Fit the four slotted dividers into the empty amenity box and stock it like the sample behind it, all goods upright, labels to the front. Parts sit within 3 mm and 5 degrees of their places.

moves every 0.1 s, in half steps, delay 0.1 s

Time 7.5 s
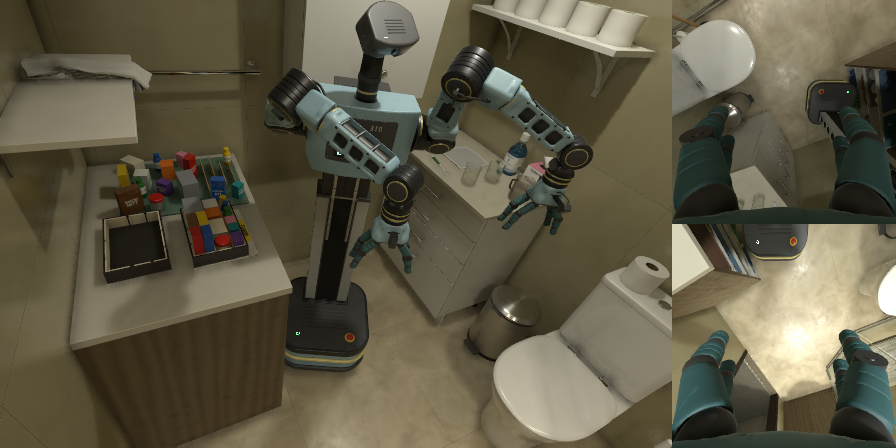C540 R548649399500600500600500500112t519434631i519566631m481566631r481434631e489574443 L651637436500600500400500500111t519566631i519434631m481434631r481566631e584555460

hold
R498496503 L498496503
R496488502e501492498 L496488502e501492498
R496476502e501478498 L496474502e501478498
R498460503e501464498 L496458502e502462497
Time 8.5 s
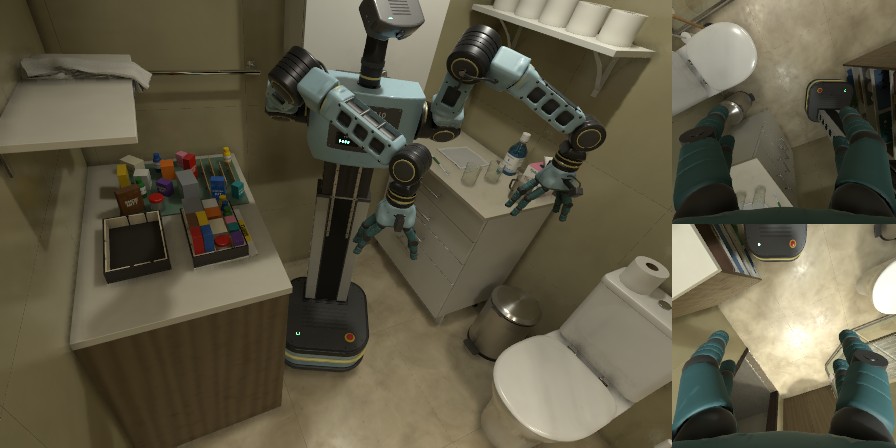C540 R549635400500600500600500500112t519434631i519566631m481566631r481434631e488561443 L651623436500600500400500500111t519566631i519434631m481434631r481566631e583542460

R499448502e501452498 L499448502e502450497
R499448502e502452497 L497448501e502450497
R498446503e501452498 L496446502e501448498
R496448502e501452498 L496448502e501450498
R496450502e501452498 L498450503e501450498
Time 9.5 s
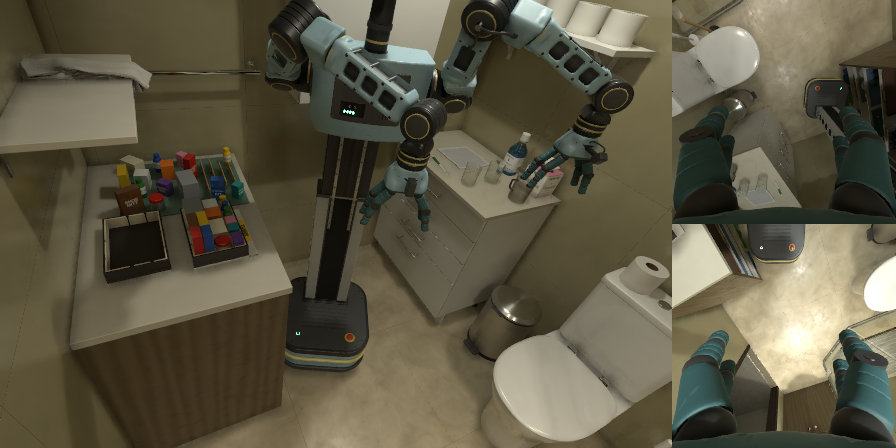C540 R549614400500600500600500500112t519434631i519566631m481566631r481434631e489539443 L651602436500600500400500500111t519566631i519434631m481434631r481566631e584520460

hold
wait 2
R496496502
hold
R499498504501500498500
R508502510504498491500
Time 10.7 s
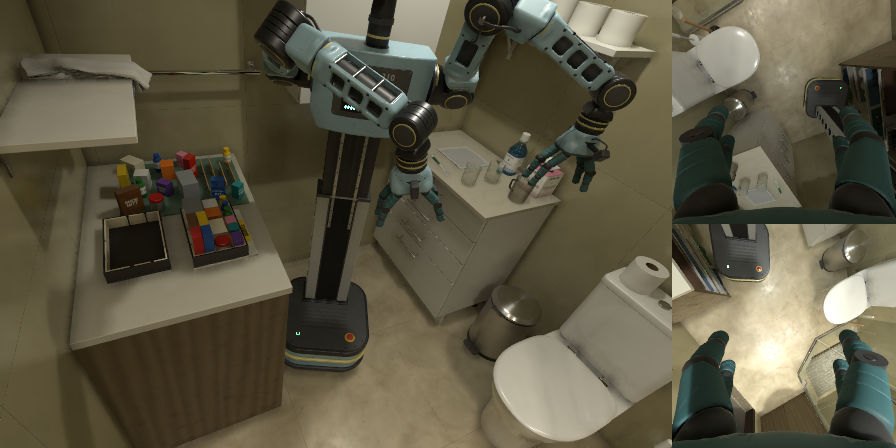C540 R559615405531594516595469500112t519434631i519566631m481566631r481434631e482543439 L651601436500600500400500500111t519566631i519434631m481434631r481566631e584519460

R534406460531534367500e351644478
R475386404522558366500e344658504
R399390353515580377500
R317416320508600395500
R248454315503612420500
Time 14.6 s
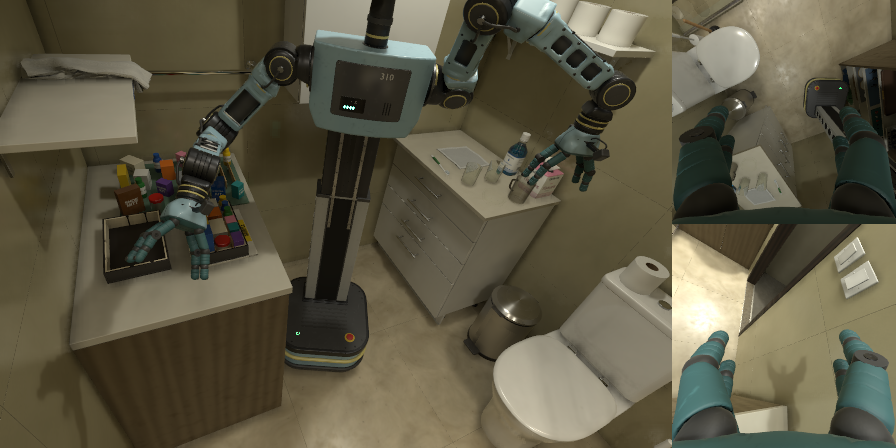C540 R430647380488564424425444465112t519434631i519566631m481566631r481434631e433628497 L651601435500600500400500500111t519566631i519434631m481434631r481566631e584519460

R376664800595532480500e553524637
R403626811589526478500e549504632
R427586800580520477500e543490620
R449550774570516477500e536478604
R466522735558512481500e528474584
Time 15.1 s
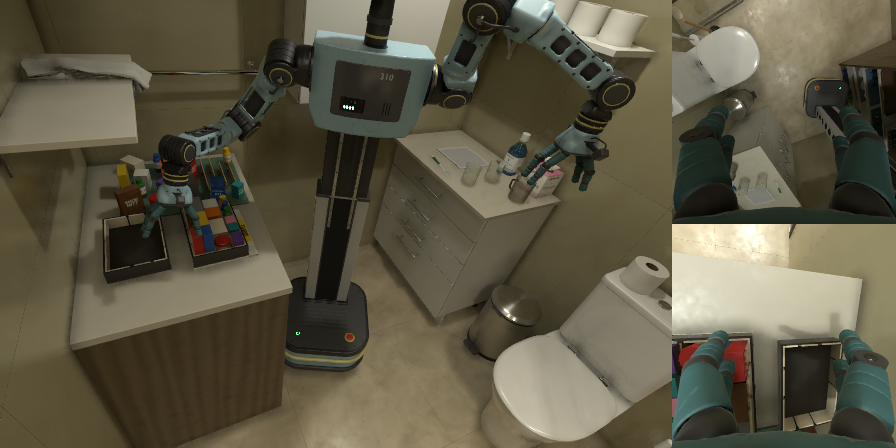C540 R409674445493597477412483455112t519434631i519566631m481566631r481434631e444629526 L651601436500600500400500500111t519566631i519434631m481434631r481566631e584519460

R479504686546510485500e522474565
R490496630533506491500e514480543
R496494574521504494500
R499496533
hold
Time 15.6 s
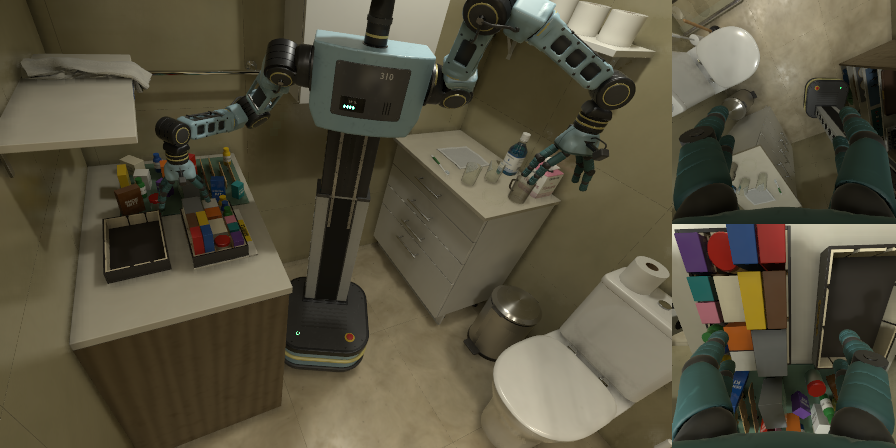C540 R407674472500600499410499457112t519434631i519566631m481566631r481434631e448626536 L651601436500600500400500500111t519566631i519434631m481434631r481566631e584519460

hold
hold
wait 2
R500500500
hold
hold
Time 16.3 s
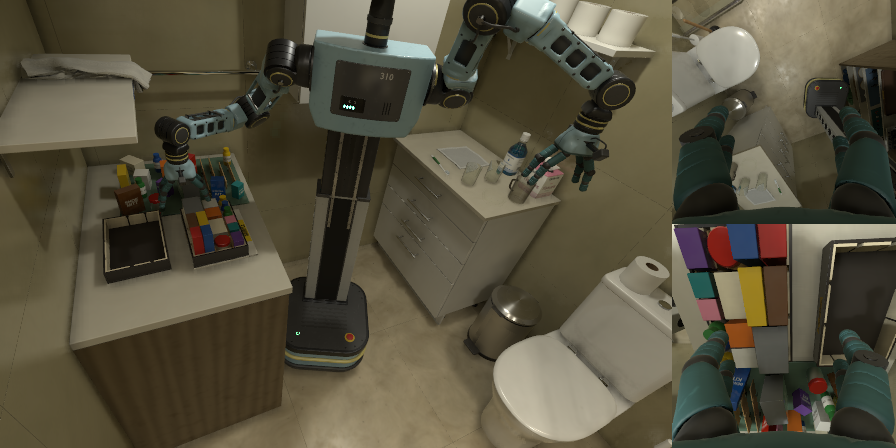C540 R406674472500600500409500458112t519434631i519566631m481566631r481434631e447626536 L651601435500600500400500500111t519566631i519434631m481434631r481566631e584519460

hold
E499500
E490501
E470503
E444506
E415509
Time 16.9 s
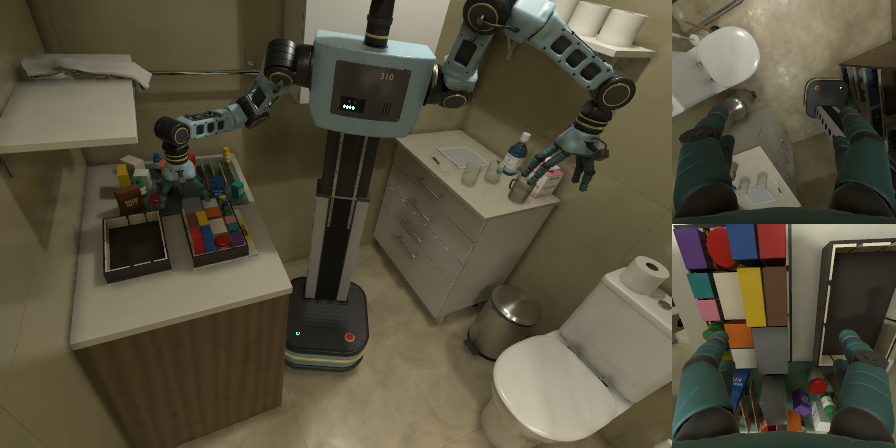C540 R406674472500600500409500458112t519434631i519566631m481566631r481434631e447626536 L651601435500600500400500500111t519566631i519434631m481434631r481566631e584519460

L501500503 E387512
E363514
E344516
E331517
E323518
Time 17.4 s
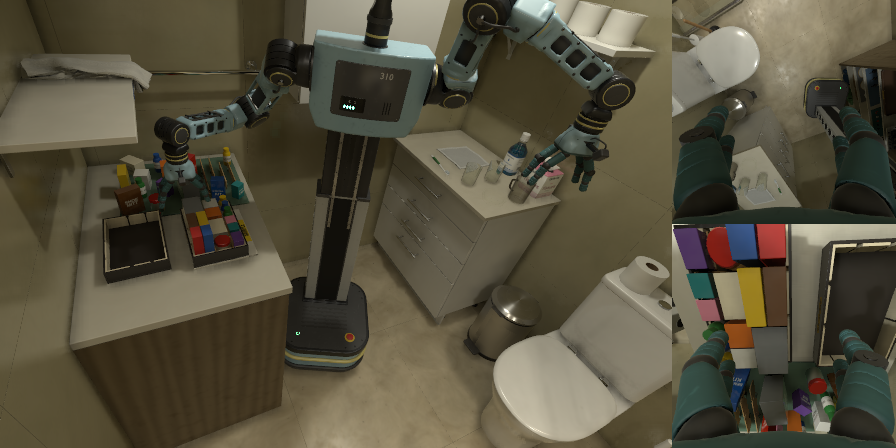C540 R406674472500600500409500458112t519434631i519566631m481566631r481434631e447626536 L651601435500600500400500500111t519566631i519434631m481434631r481566631e584519460

E322518
E327518
E338517
E355515
E378513
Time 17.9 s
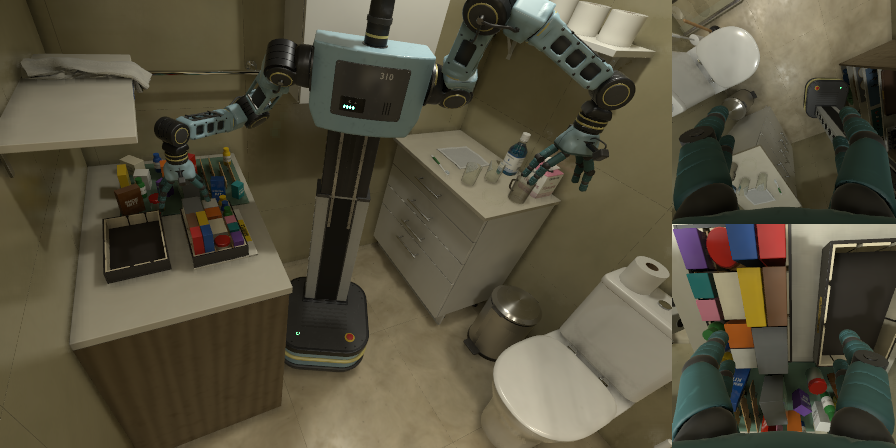C540 R406674472500600500409500458112t519434631i519566631m481566631r481434631e447626536 L651601435500600500400500500111t519566631i519434631m481434631r481566631e584519460

E405510
E435507
hold
hold
hold
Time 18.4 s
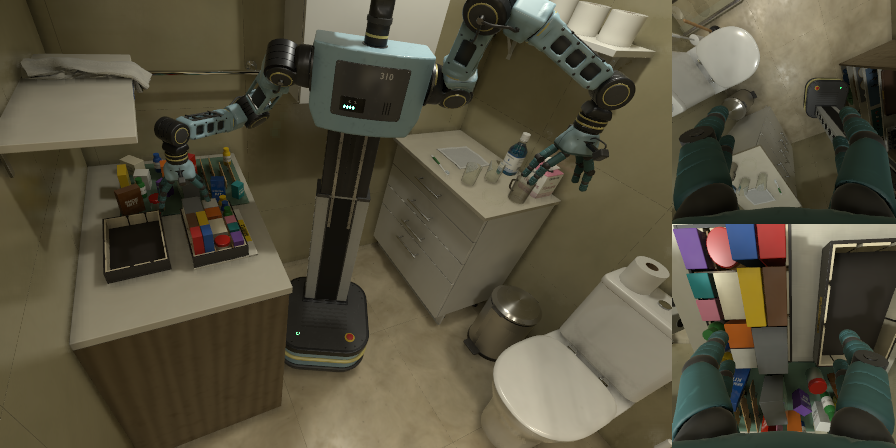C540 R406674472500600500409500458112t519434631i519566631m481566631r481434631e447626536 L651601435500600500400500500111t519566631i519434631m481434631r481566631e584519460

hold
hold
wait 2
R500492516t500509500i500491500m500491500r500509500
R500486534t500512500i500488500m500488500r500512500
R500490568t500511500i500489500m500489500r500511500
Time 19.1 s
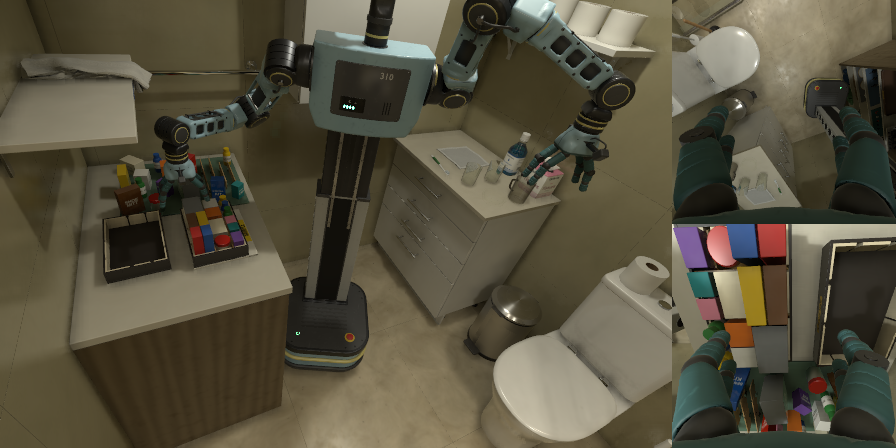C540 R406674473500600500409500458107t519439632i519562632m481562632r481438632e448625536 L651601435500600500400500500111t519566631i519434631m481434631r481566631e584519460

R500498599t500511499i500489499m500489499r500511499
R500506623t500511500i500489500m500489500r500511500
R499508633t500511500i500489500m500489500r500511500
R498510637t500512500i500488500m500488500r500512500e577472551
R498512637t500512500i500489500m500489500r500511500e580484536
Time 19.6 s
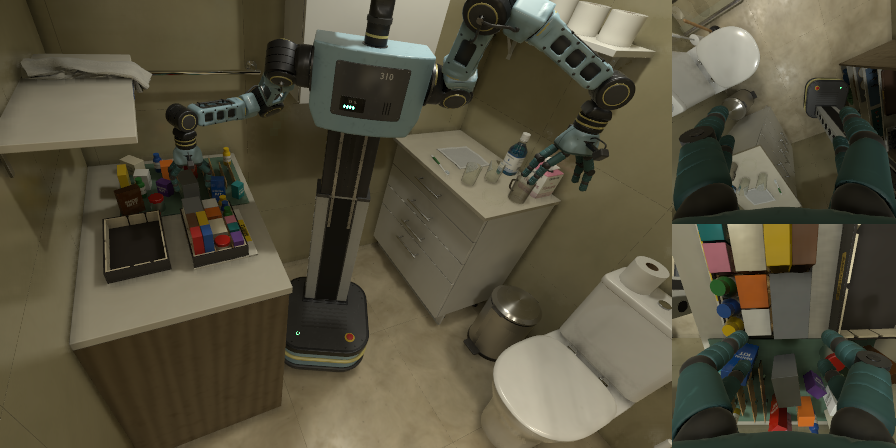C540 R406674498500600500409500458070t519458631i519544631m481544631r481456631e461619551 L651601436500600500400500500111t519566631i519434631m481434631r481566631e584519460

R498512637t500512500i500489500m500489500r500511500e583498516
R498512637t500512500i500488500m500488500r500512500e576506503
R498512635t500512500i500488500m500488500r500512500e564504500
R498514635t500512500i500488500m500488500r500512500e547492508
R498514635t500512500i500488500m500488500r500513500e536492506
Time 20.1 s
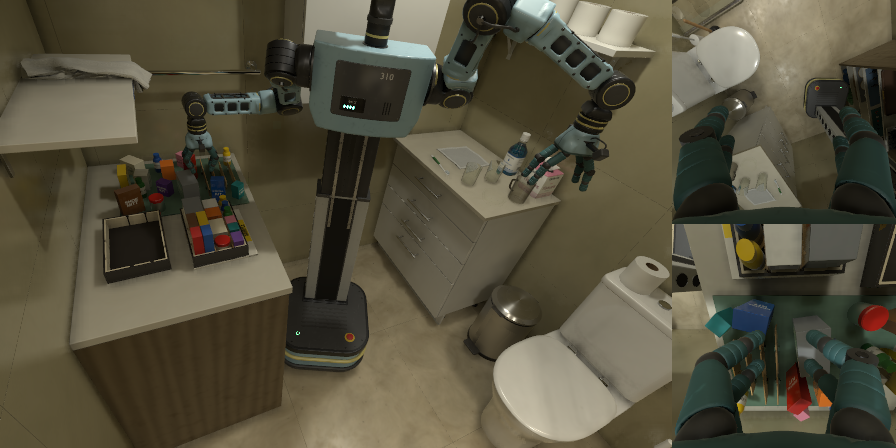C540 R405676525500600499409500458038t519475631i519529631m481529631r481471631e475619553 L651601436500600500400500500111t519566631i519434631m481434631r481566631e584519460

R497514632t500506500i500487500m500487500r500512500e526496503
R498516617t500505500i500494500m500494500r500506500e516496502
R499518598i500494500m500494500r500505500e506502499
R500520568t500507498i500492497m500492497r500509497e503508492
R499522542t500501500i500498500m500498500r500502500e499516488
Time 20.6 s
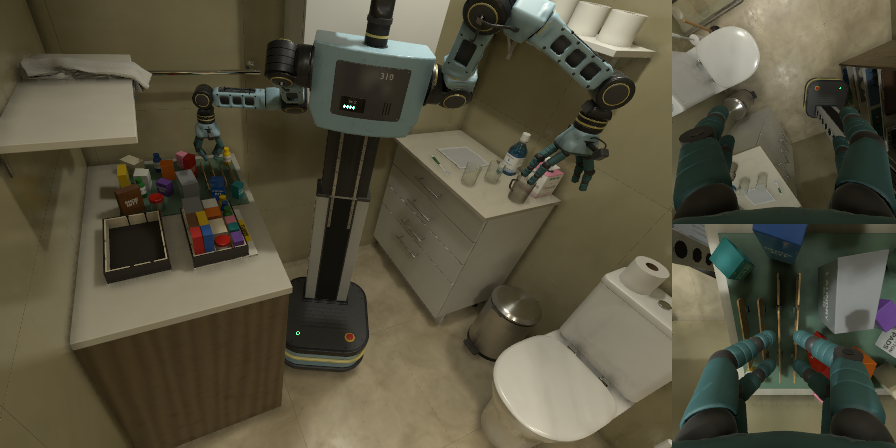C540 R404680550500600500409500458016t519485631i519517631m481517631r481483631e480617554 L651601436500600500400500500111t519566631i519434631m481434631r481566631e584519460

R500516518e499512490
Ri500502501m500502501r500498501
hold
hold
hold
hold
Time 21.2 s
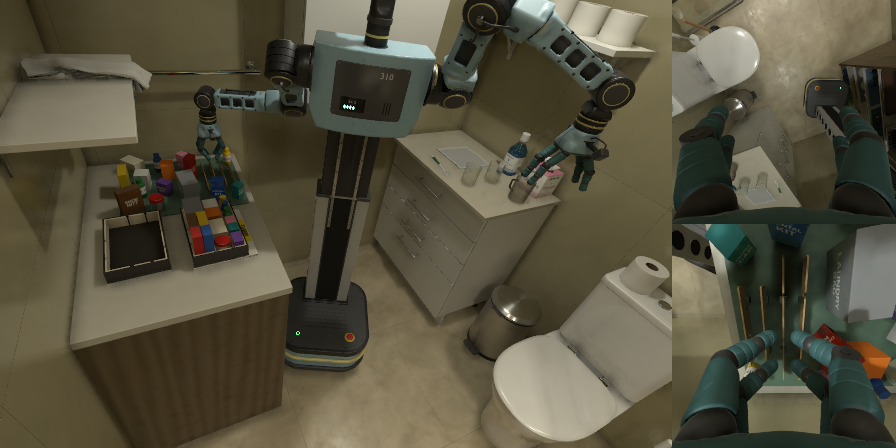C540 R404682554500600500409500458013t519485631i519515631m481515631r481485631e480619552 L651601436500600500400500500111t519566631i519434631m481434631r481566631e584519460

R500500498
R498500498
hold
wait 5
R504516500500502500500
R506530501
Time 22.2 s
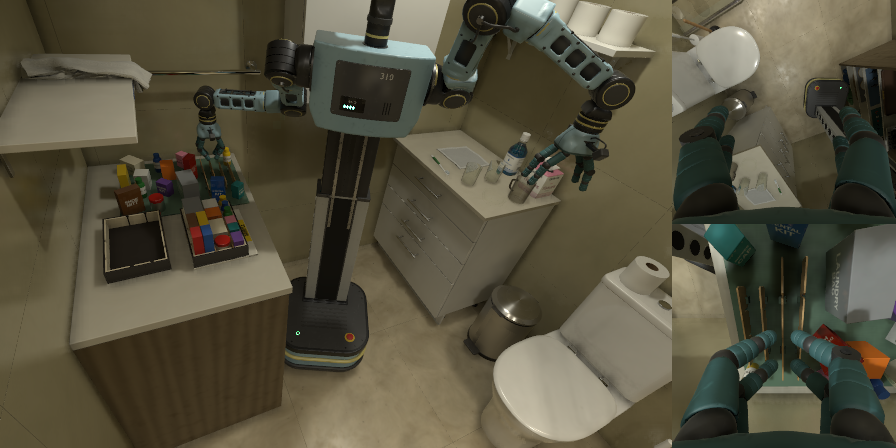C540 R404682554500600500409500458013t519485631i519515631m481515631r481485631e480619552 L651601436500600500400500500111t519566631i519434631m481434631r481566631e584519460

R506548499
R502556500
R502562500
R502564500
R500562500
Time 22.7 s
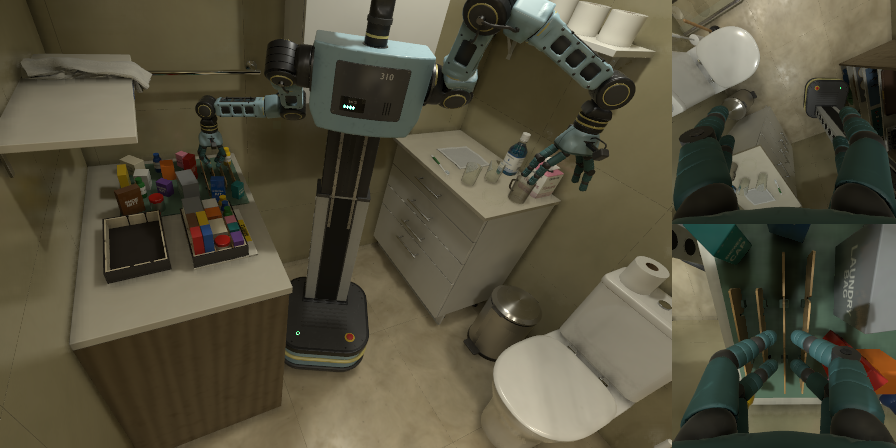C540 R405692554500600500409500458013t519485631i519515631m481515631r481485631e479622550 L651601436500600500400500500111t519566631i519434631m481434631r481566631e584519460

R500560500
R500550500
R502538500
R500520500
R500508500
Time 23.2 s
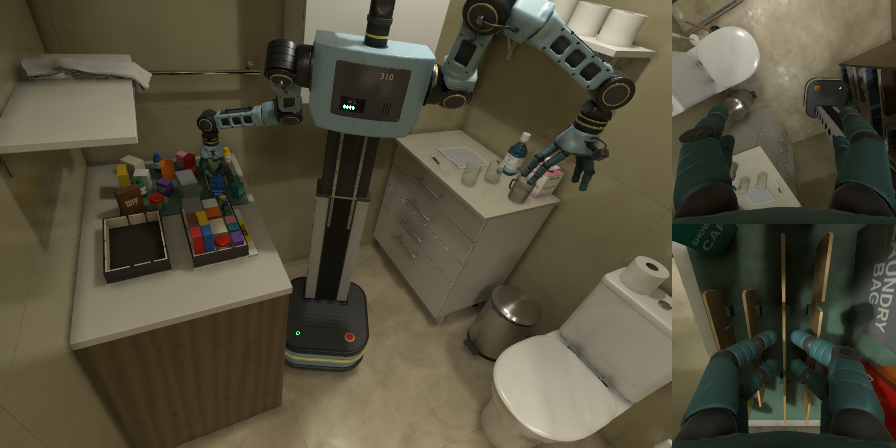C540 R405704554500600500409500458013t519485631i519515631m481515631r481485631e477625547 L651601436500600500400500500111t519566631i519434631m481434631r481566631e584519460

hold
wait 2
Rt500505500i500495500m500495500r500505500
hold
Rt500506500i500495500m500495500r500505500
Rt500506500i500495500m500495500r500505500
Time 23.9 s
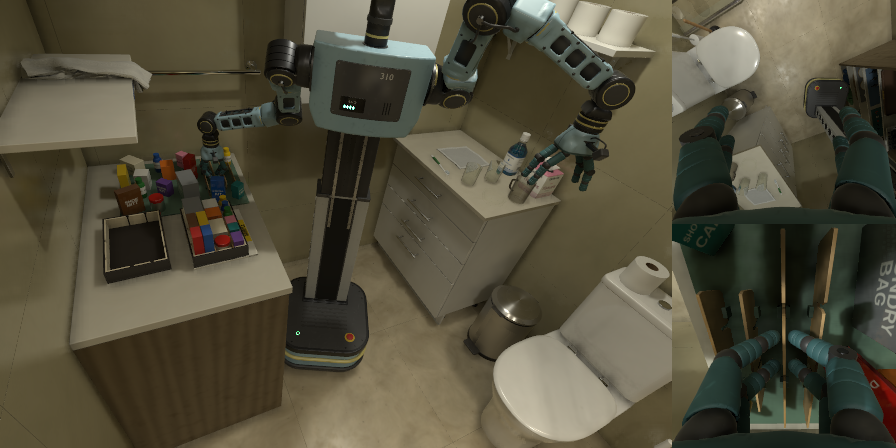C540 R405705554500600500409500458006t519489631i519511631m481511631r481489631e477625547 L651601436500600500400500500111t519566631i519434631m481434631r481566631e584519460

Rt500506500i500495500m500495500r500505500
Ri500495500m500495500r500505500
Rt500503498i500496498m500496498r500503498
Rt500506497i500491496m500491496r500508496
R500498500t500507496i500489494m500490494r500509495
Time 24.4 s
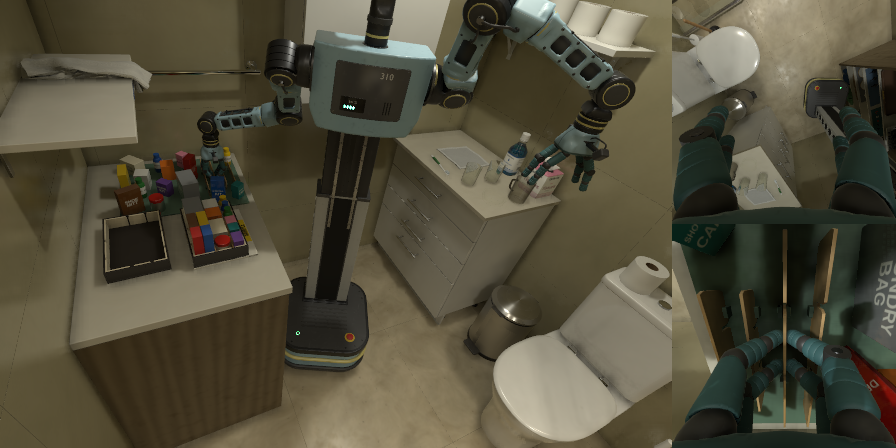C540 R405705554500600500409500458000t519493631i519509632m481508631r481493631e477625547 L651601436500600500400500500111t519566631i519434631m481434631r481566631e584519460

R500482500i500490495
R500460500m500491496
R500430500
R502408500
R502392502
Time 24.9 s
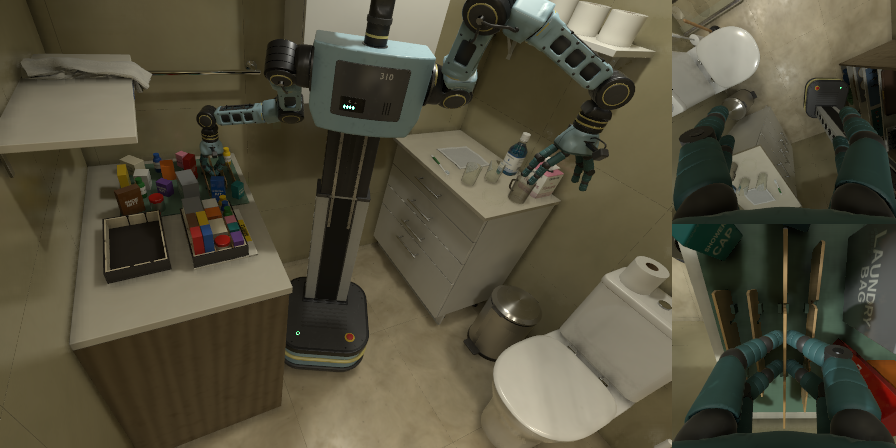C540 R405695554500600501409500458000t519494631i519508631m481508631r481493631e479622549 L651601436500600500400500500111t519566631i519434631m481434631r481566631e584519460

R500388500e514474522
R499388492
R493394477
R486420444
R476454413
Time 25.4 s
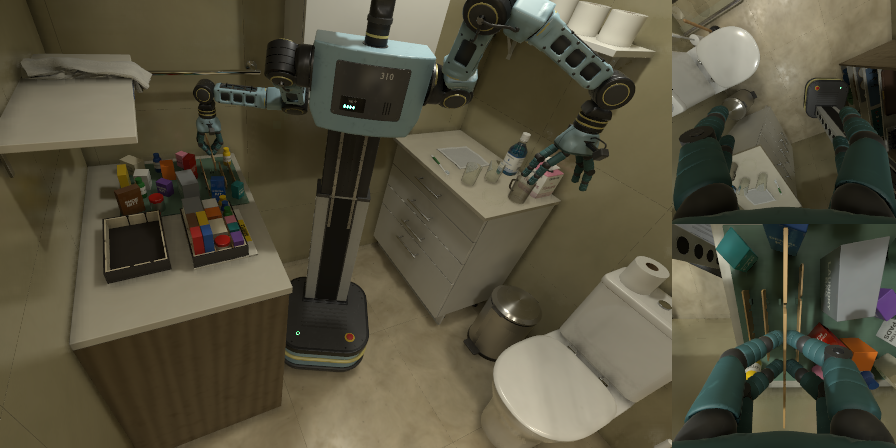C540 R404674552499600501409500459000t519494631i519508631m481508631r481493631e481618553 L651601436500600500400500500111t519566631i519434631m481434631r481566631e584519460

R471490384
R469514373
R469526371498498500500
R469530371
R469530371
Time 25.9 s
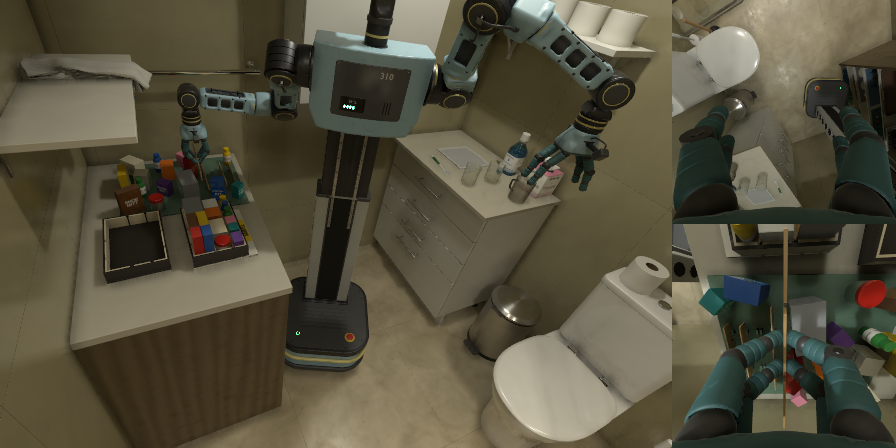C540 R398673527500600501409500458000t519494631i519508631m481508631r481493631e472622549 L651601436500600500400500500111t519566631i519434631m481434631r481566631e584519460

R469530371
R469530373500498500500
R471530374
R471530374
R471528372
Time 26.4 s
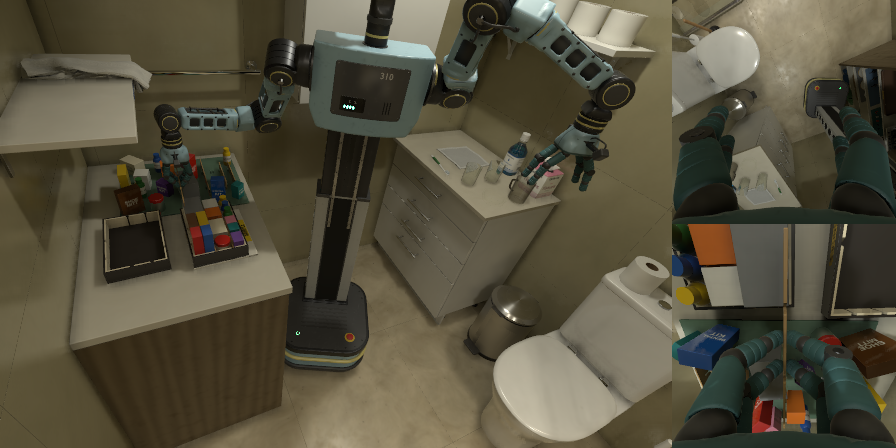C540 R391680499501600501410501457000t519494631i519508631m481508631r481493631e459629538 L651601436500600500400500500111t519566631i519434631m481434631r481566631e584519460

R469528373
R469528373498498502500
R471528374
R472528378
R475528390
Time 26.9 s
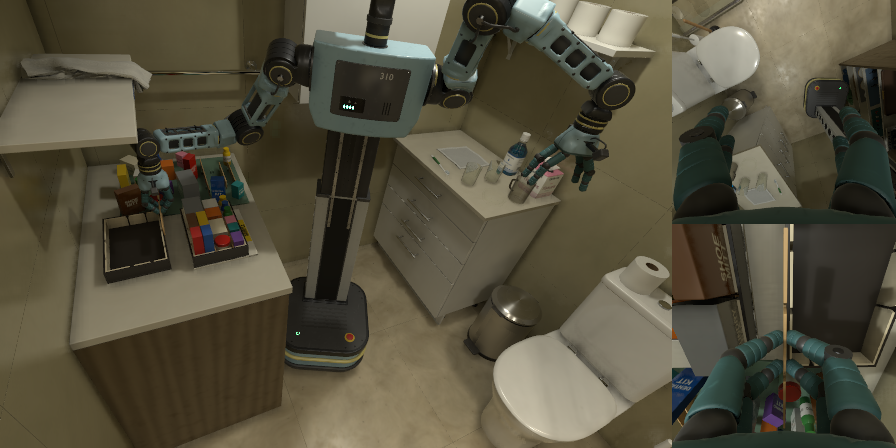C540 R385687471501600501410501456000t519494631i519508631m481508631r481493631e446633520 L651601435500600500400500500111t519566631i519434631m481434631r481566631e584519460

R478528409
R485528438498498500500
R492524463
R498516486
hold
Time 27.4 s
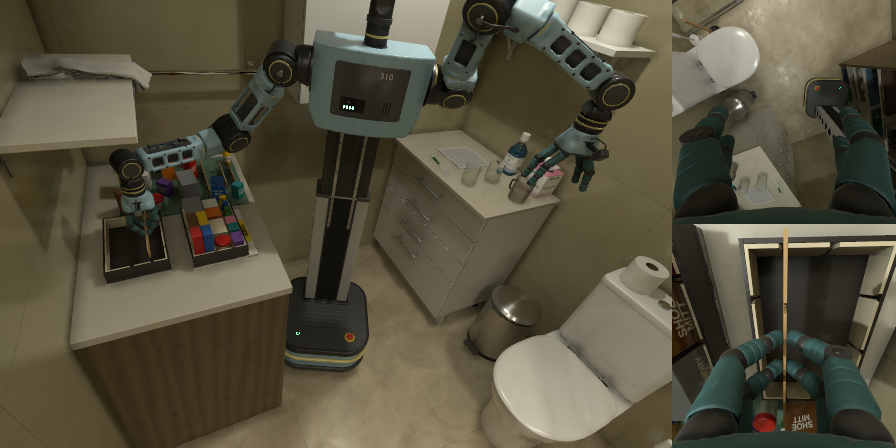C540 R380694454501600501410501456000t519494631i519508631m481508631r481493631e438631504 L651601435500600500400500500111t519566631i519434631m481434631r481566631e584519460

hold
hold
hold
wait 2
R504498502
hold
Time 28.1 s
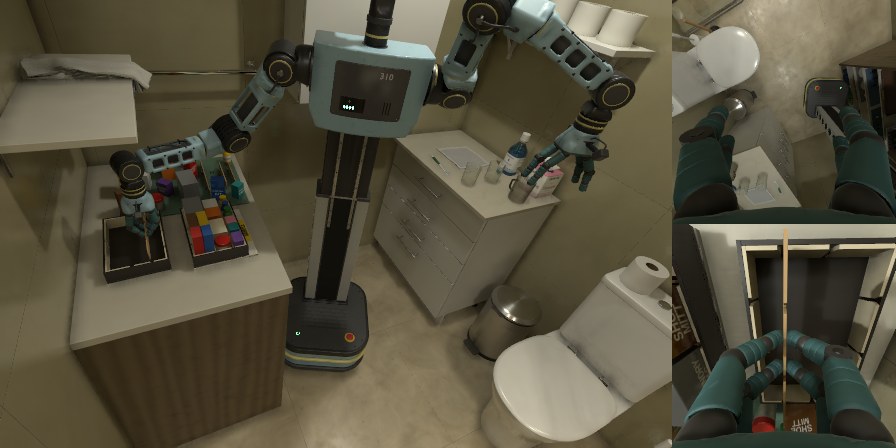C540 R380694454501600500410501456000t519494631i519508631m481508631r481493631e438632504 L651601435500600500400500500111t519566631i519434631m481434631r481566631e584519460

hold
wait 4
R504500502500500502500
R504502504500498504500
R504506504
R504512504
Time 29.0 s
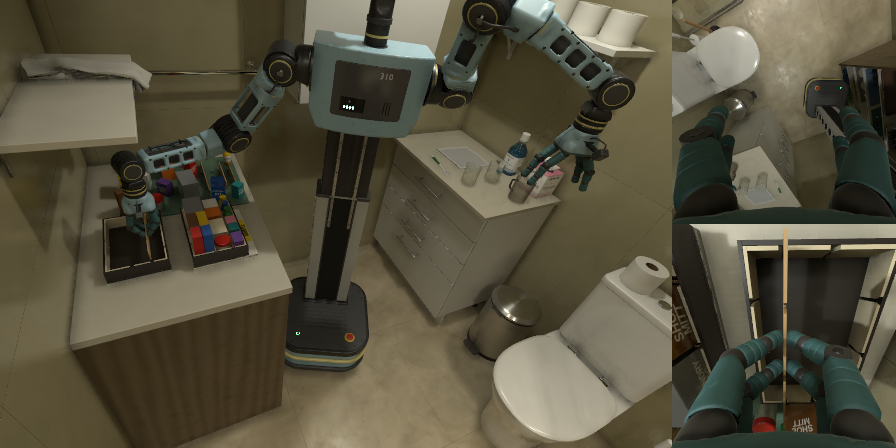C540 R381694454500600500411500455000t519494631i519508631m481508631r481493631e439632504 L651601435500600500400500500111t519566631i519434631m481434631r481566631e584519460

R502518502
R502524500
R502532500t500506497i500490495r500507497
R502538502
R502538502
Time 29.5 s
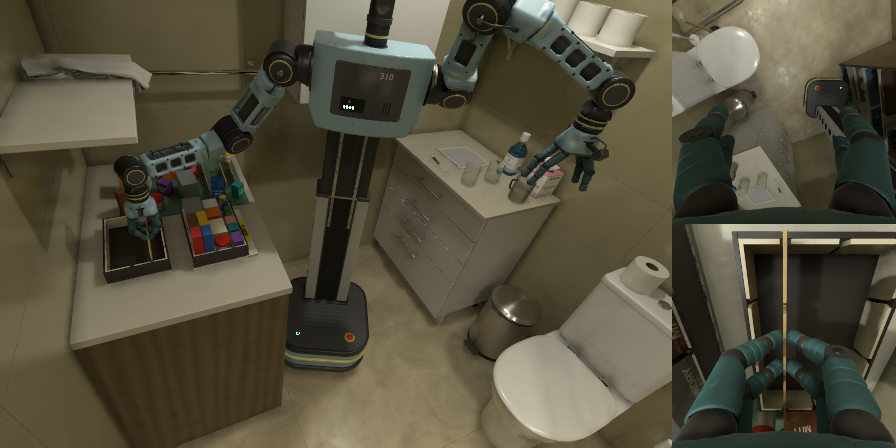C540 R381700454499600500411499455000t519494631i519508631m481508631r481493631e439632503 L651601435500600500400500500111t519566631i519434631m481434631r481566631e584519460

R502532502498500502500
R502518502
R502508502
hold
hold
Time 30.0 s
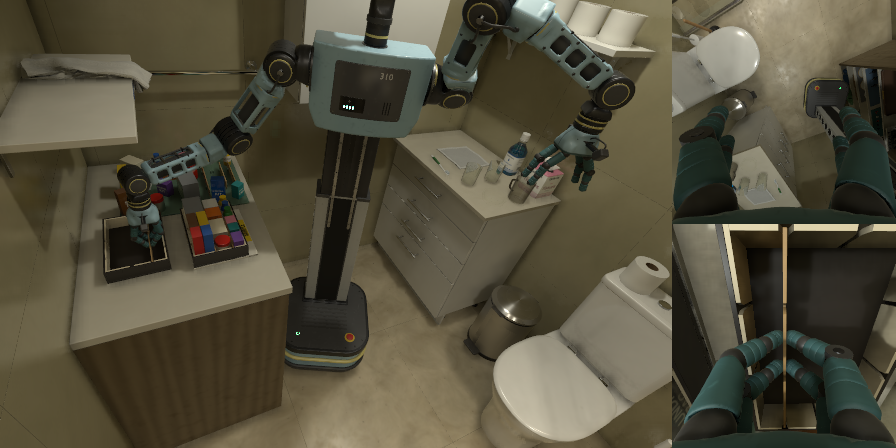C540 R381705454499600499411499455000t519494631i519508631m481508631r481493631e440633502 L651601435500600500400500500111t519566631i519434631m481434631r481566631e584519460

hold
Rt500503499i500495498m500495498r500504499
R502500502t500499500i500501500m500500499r500501500
Rt500498500i500502500m500502500r500498500
R502496502t500496500i500504500m500504500r500496500
R502490502t500493500i500507500m500507500r500493500
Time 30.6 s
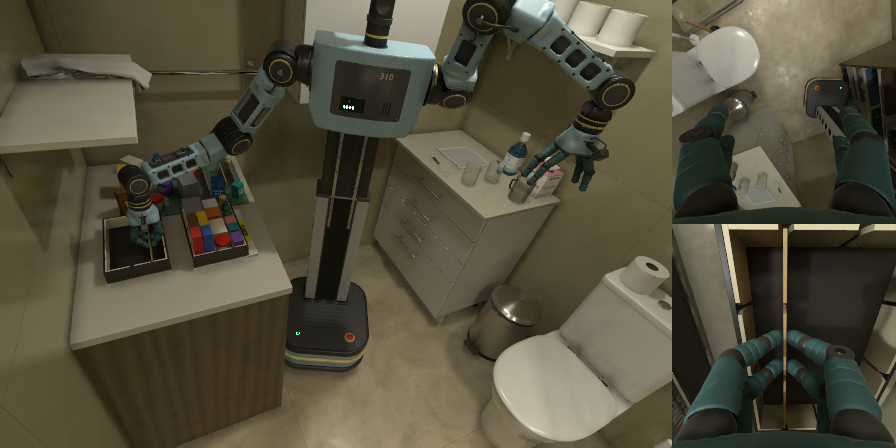C540 R381705454498600499411498455003t519491631i519510631m481510631r481491631e440633502 L651601435500600500400500500111t519566631i519434631m481434631r481566631e584519460

R502482502i500506500m500506500r500493500
R502470502i500503500m500503500r500496500
R504458502m500501500r500498500
R513444508
R530436516
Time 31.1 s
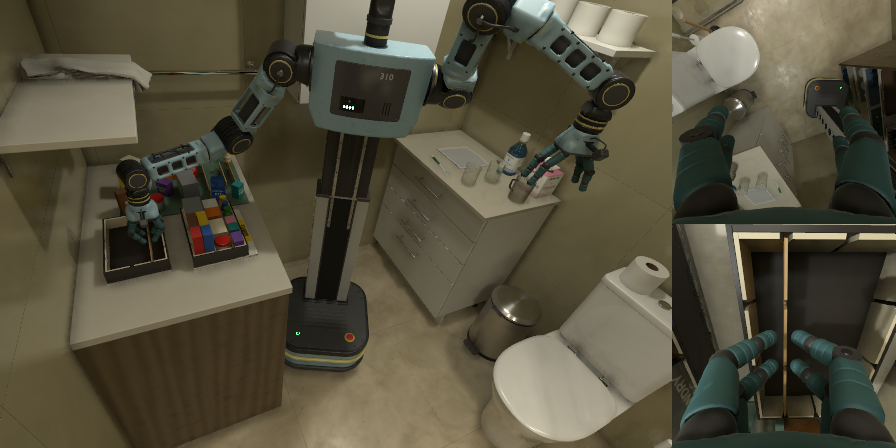C540 R381700455498600499411498455014t519485631i519515631m481515631r481485631e440633504 L651601435500600500400500500111t519566631i519434631m481434631r481566631e584519460

R557434529
R580438540
R595442547
R601444550
R601446550
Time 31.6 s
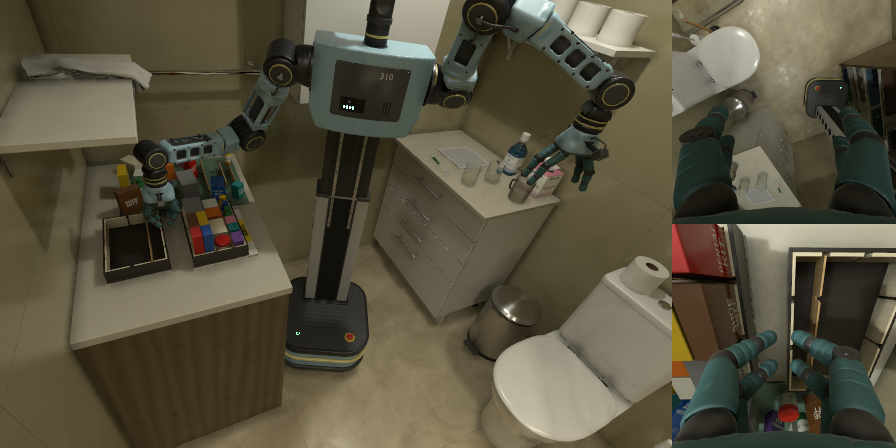C540 R397685462498600499411497455014t519485631i519515631m481515631r481485631e451636518 L651601436500600500400500500111t519566631i519434631m481434631r481566631e584519460

R597448548
R586456542
R572462537
R553472528
R536480520
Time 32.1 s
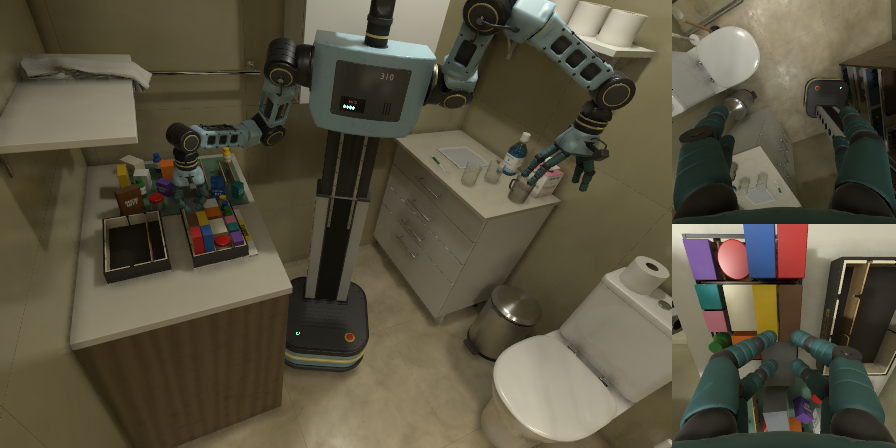C540 R414676470497600499411497455014t519485631i519515631m481515631r481485631e462635528 L651601435500600500400500500111t519566631i519434631m481434631r481566631e584519460

R521490512
hold
hold
hold
hold
hold
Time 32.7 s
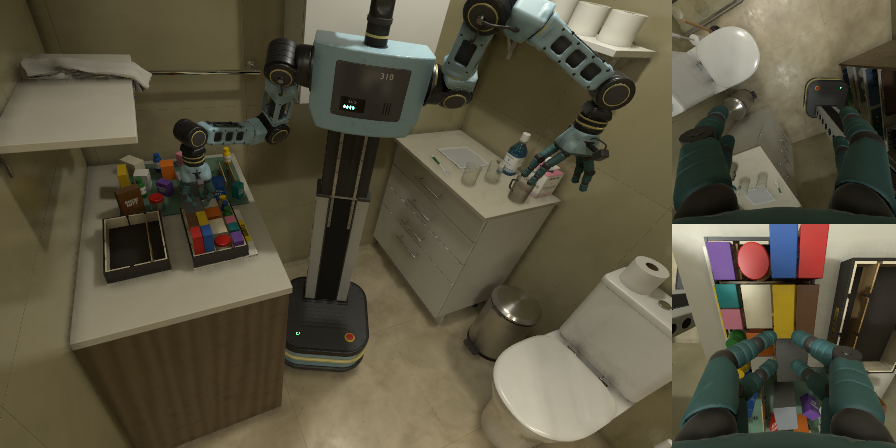C540 R417675472498600499411498455014t519485631i519515631m481515631r481485631e465635531 L651601435500600500400500500111t519566631i519434631m481434631r481566631e584519460

R497500506
R486498520e506504497
R466498548e518504498
R449498589498502500500e530504500
R440500634e542502505
R443500675500504500500e552500506
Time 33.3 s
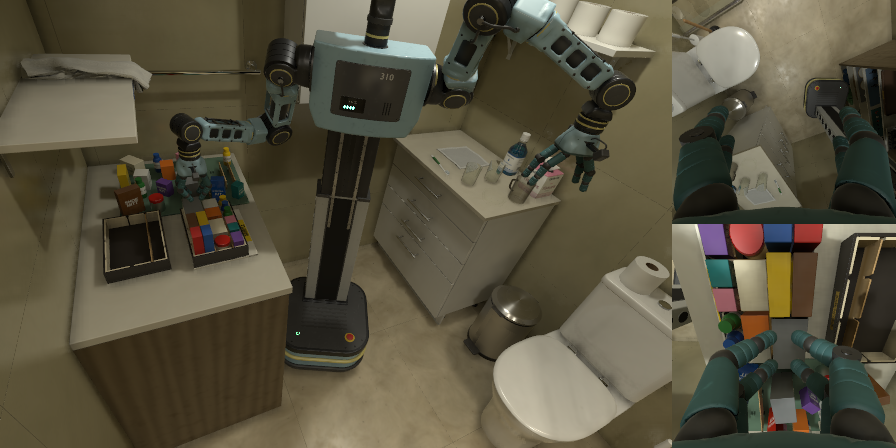C540 R409674484499600498411498455014t519485631i519515631m481515631r481485631e469635531 L651601435500600500400500500111t519566631i519434631m481434631r481566631e584519460

R462502703502504500500e558498507
R489502714502504500500e560496505
R514502705504504498500e558496505
R530500673e550496504
R532500625e536496502
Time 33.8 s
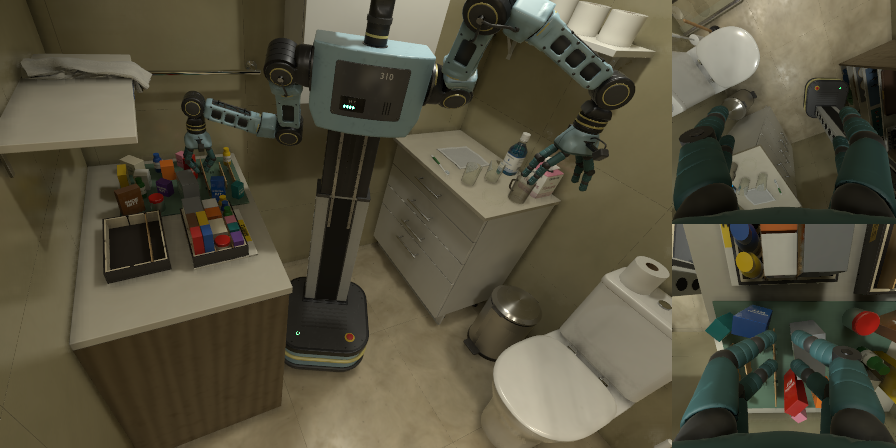C540 R407675527500600498409499458014t519485631i519515631m481515631r481485631e481635532 L651601436500600500400500500111t519566631i519434631m481434631r481566631e584519460

R522500571504502500500
hold
hold
R500500502
hold
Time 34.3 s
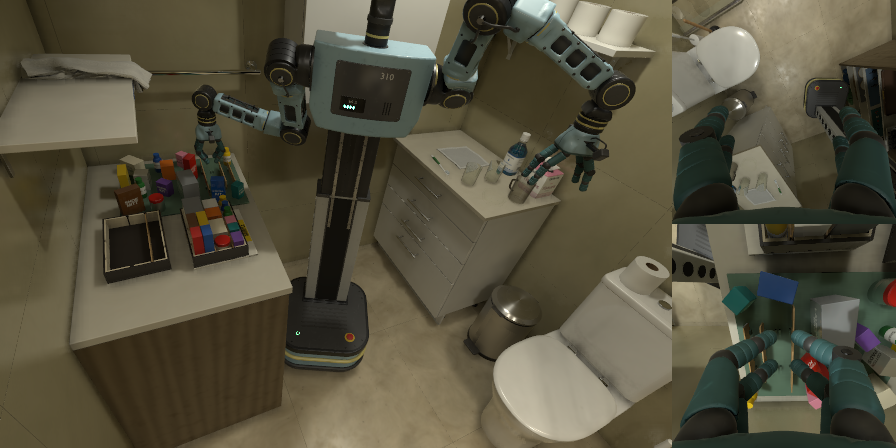C540 R409675535500600500409500459014t519485631i519515631m481515631r481485631e484634532 L651601436500600500400500500111t519566631i519434631m481434631r481566631e584519460

hold
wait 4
R495502507500500504500
R488506515497500508500
R478526530492500515500e507504491
R469550541489500523500e507512473
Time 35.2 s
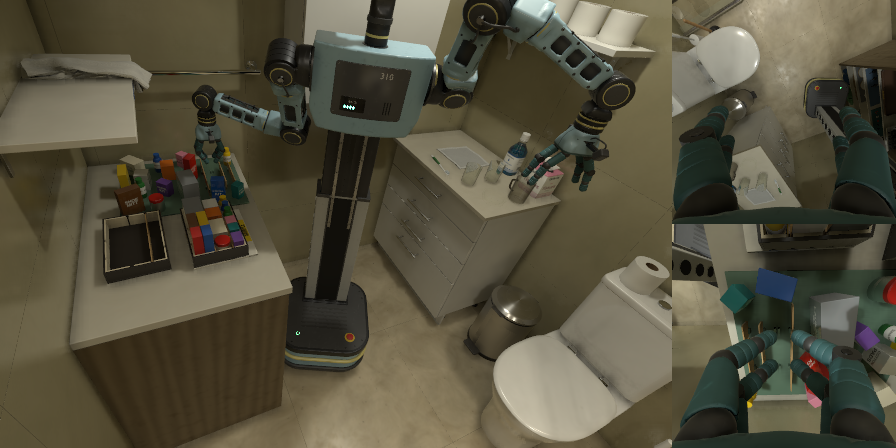C540 R408675536498600499409498459014t519485631i519515631m481515631r481485631e484634532 L651601436500600500400500500111t519566631i519434631m481434631r481566631e584519460

R464572548486500531500e508514469
R462580550486500533500
R469576545489500529500
R473564537493500523500
R483550524496500516500
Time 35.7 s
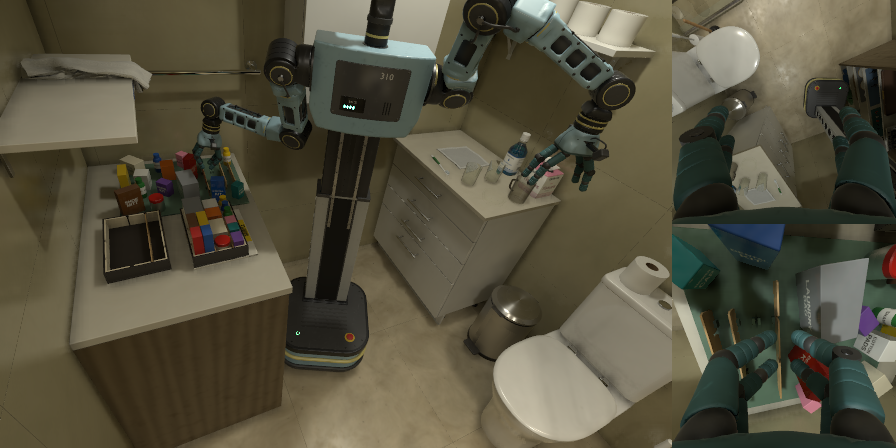C540 R401689545479597489411477460014t519485631i519515631m481515631r481485631e485636528 L651601436500600500400500500111t519566631i519434631m481434631r481566631e584519460

R490536515497500510500
R495520505
hold
R500502500
hold
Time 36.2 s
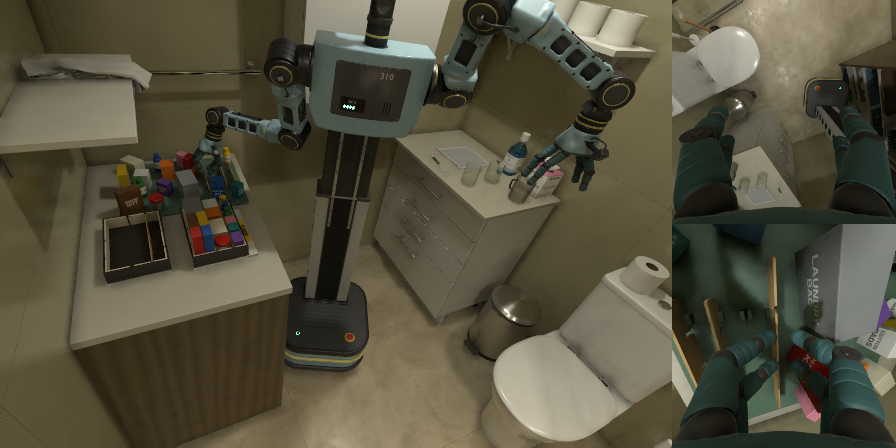C540 R398696548472595487413469460014t519485631i519515631m481515631r481485631e484636528 L651601436500600500400500500111t519566631i519434631m481434631r481566631e584519460

hold
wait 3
R500514500
R500526500
R500540500
R500546502502502502500
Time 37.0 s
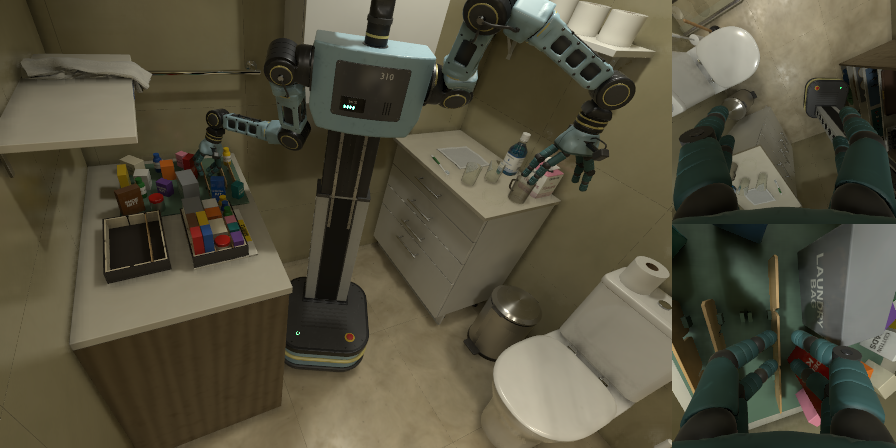C540 R398700548472595487413469460014t519485631i519515631m481515631r481485631e483637528 L651601436500600500400500500111t519566631i519434631m481434631r481566631e584519460

R500542502
R500532500
R500516500500500500500
hold
hold
